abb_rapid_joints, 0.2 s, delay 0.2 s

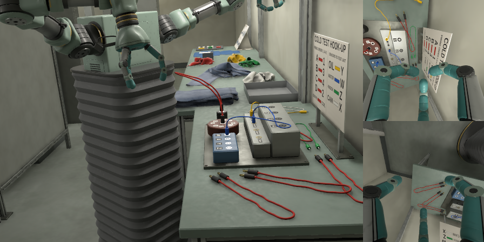R joints 127 54 -113 116 128 -99 -22, 476 -290 365, 26 -4 -97, -32 94 -13, 100, tips 0 -58 147, 50 29 147, -50 29 146. L joints 129 68 -88 99 148 -144 -23, 452 459 511, 37 15 -92, 28 92 26, 22, tips 0 21 132, 16 -9 131, -16 -9 131. Torso joints 454. Base. Camera 1284 -949 561, -68 67 -29, 72 69 -8
T_ROB_R: MoveAbsJ [127.0,54.4,-113.0,115.7,128.4,-99.1,-21.6], vmax, fine, tool0;
T_ROB_R: g_MoveTo 99.8;
T_ROB_R: Set_thumb [0.0,-58.2,146.9];
T_ROB_R: Set_index [49.7,28.8,146.7];
T_ROB_R: Set_middle [-50.3,29.1,146.3];
T_ROB_L: MoveAbsJ [128.6,67.5,-88.0,99.2,148.4,-143.9,-23.1], vmax, fine, tool0;
T_ROB_L: g_MoveTo 22.2;
T_ROB_L: Set_thumb [0.0,21.0,131.6];
T_ROB_L: Set_index [15.7,-8.9,130.9];
T_ROB_L: Set_middle [-15.8,-9.0,130.9];
Set_torso [453.8];
Set_base [0.0,0.0,0.0];

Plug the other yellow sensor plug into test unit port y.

T_ROB_R: g_MoveTo 100.3;
T_ROB_R: Set_thumb [0.0,-58.1,146.9];
T_ROB_R: Set_index [49.9,29.0,146.7];
T_ROB_R: Set_middle [-50.4,29.1,146.3];
T_ROB_L: MoveAbsJ [111.8,80.5,-74.1,99.4,128.6,-134.0,-61.1], vmax, fine, tool0;
T_ROB_L: g_MoveTo 25.9;
T_ROB_L: Set_thumb [0.0,21.0,132.6];
T_ROB_L: Set_index [17.7,-11.0,132.9];
T_ROB_L: Set_middle [-17.8,-11.0,132.9];
